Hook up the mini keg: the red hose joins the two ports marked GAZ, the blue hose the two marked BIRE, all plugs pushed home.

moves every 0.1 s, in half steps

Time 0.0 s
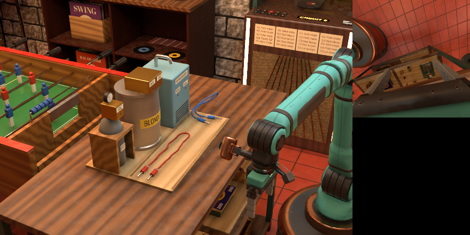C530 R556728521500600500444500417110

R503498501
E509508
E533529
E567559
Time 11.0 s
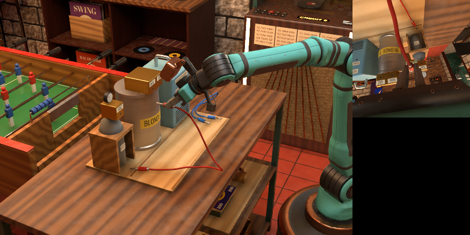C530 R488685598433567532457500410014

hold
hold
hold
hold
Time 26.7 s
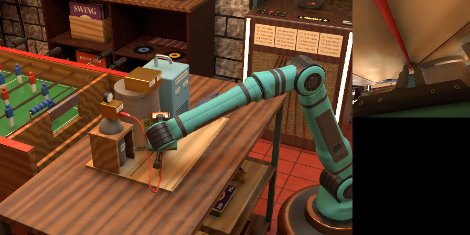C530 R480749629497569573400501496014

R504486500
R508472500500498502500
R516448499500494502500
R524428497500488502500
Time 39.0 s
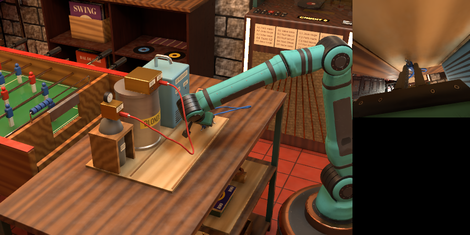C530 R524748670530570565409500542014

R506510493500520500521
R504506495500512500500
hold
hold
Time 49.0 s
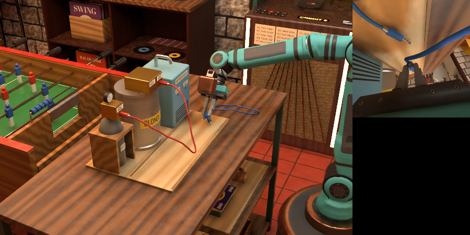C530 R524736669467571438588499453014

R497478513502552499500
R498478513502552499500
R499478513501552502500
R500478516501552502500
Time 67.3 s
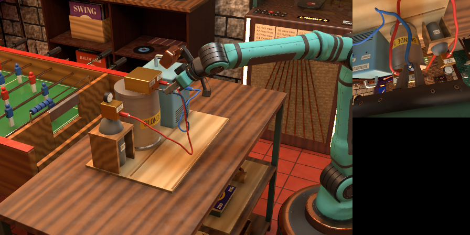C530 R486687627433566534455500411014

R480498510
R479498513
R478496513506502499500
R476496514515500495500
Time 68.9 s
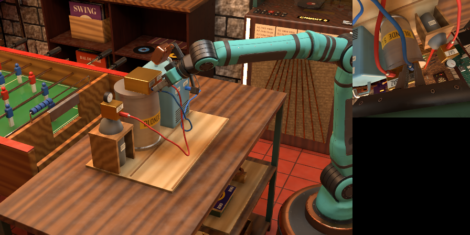C530 R476687632430565528455489411014

R499496503521500489500
R504496500512500494500
R507496501
R507496501
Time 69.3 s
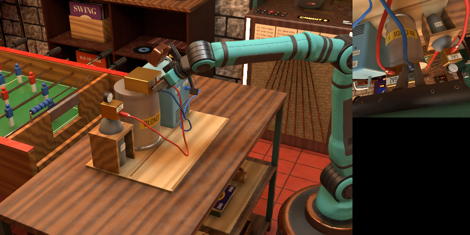C530 R476687632433566534455500411014

hold
hold
R505496502
R504496503500500500517
hold
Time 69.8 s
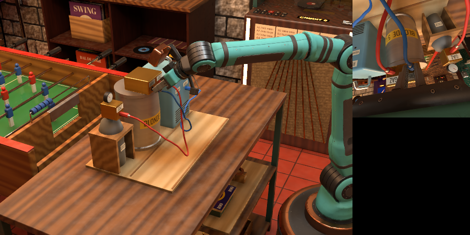C530 R476687632433566534455500411027

hold
hold
R504496500
R510490497
R519480493500500500504
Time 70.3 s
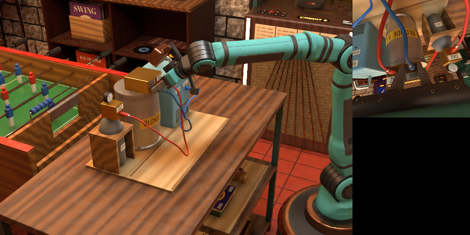C530 R477687632433566534455500411031

R537466484
R554452475500500500525
R574446465
R587444459500500500524
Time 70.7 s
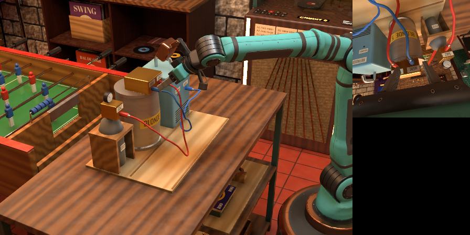C530 R485680628433566534455500411068

R591452459
R584462462500500500509
R566472471
R547480478
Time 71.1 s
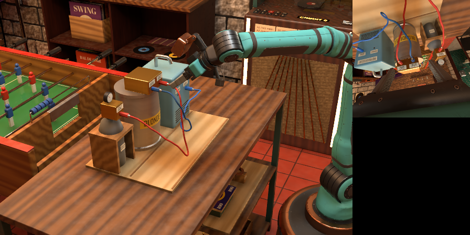C530 R498674622433566534455500411088

R528488488
hold
hold
hold
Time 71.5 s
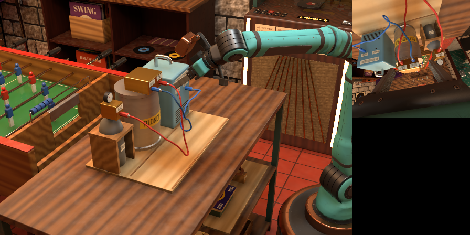C530 R500673621433566534455500411088

hold
hold
hold
hold
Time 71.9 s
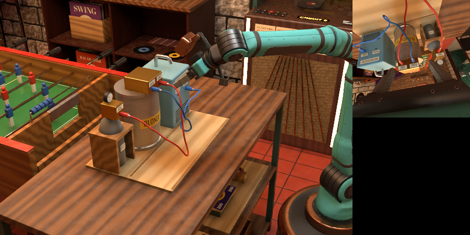C530 R500673621433566534455500411088

hold
hold
hold
hold
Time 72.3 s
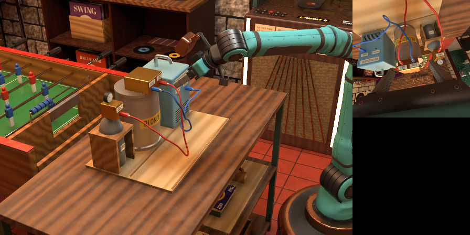C530 R500673621433566534455500411088

done
